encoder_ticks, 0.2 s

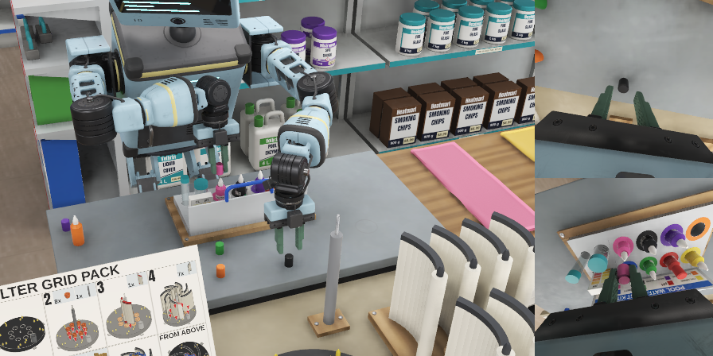R joints 126 11 -88 116 -94 93 -76, 391 18 126, 21 0 -98, -1 100 0, 20. L joints 124 10 -105 52 99 -77 41, 673 107 57, 10 0 -100, 0 100 0, 38. Torso joints 375. Base. Camera 1914 -425 1142, -78 30 -55, 34 94 2
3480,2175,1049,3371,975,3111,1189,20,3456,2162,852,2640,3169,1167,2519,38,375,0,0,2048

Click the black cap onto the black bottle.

3476,2166,1046,3370,969,3109,1197,14,3451,2160,852,2632,3165,1172,2514,38,375,0,0,2048
